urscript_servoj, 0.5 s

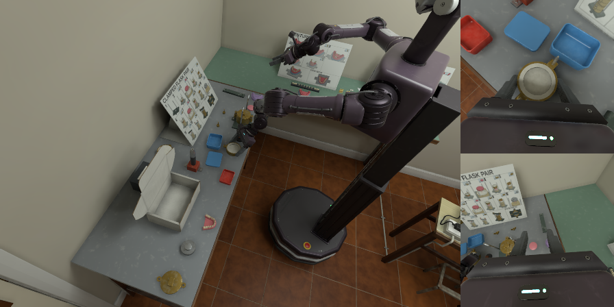R joints 81 50 -85 111 -48 -39 -60, 615 -121 325, 74 18 -64, 23 -97 0, 39. L joints 75 20 -126 71 -63 -33 30, 527 271 19, 29 49 -82, 86 -50 0, 79. Torso joints 847. Base. Camera 69 993 1039, 35 -52 -78, -77 -64 8
servoj([1.4196, 0.8735, -1.4854, 1.9319, -0.8427, -0.6757, -1.0467]) # right
rq_move(164) # right
servoj([1.3050, 0.3518, -2.1997, 1.2391, -1.1005, -0.5743, 0.5237]) # left
rq_move(71) # left
set_torso([0.847])
set_base([0.000, 0.000, 0.0000])

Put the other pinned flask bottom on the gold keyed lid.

servoj([1.3027, 0.3495, -2.1990, 1.2333, -1.0995, -0.5723, 0.5210]) # left
rq_move(41) # left
